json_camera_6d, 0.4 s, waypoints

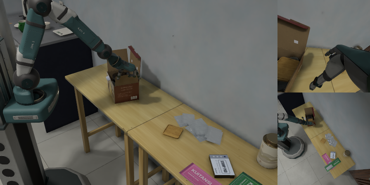R -55 -81 1464, 1 65 76, 100 -3 1, 73, tips 16 -13 123, 15 106 123, 6 44 74. Base. Camera 923, -1 -85 -53
{"arm": {"position": [-0.055, -0.081, 1.464], "rotation": [-0.028, -0.757, 0.652, 1.000, -0.025, 0.014], "gripper": 0.073, "thumb": [0.016, -0.013, 0.123], "index": [0.015, 0.106, 0.123], "middle": [0.006, 0.044, 0.074]}, "base": [0.000, 0.000, 0.000]}

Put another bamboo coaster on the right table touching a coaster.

{"arm": {"position": [-0.100, -0.137, 1.557], "rotation": [-0.264, -0.720, 0.642, 0.962, -0.148, 0.230], "gripper": 0.073, "thumb": [0.015, -0.012, 0.123], "index": [0.015, 0.105, 0.123], "middle": [0.006, 0.044, 0.074]}, "base": [0.000, 0.000, 0.000]}
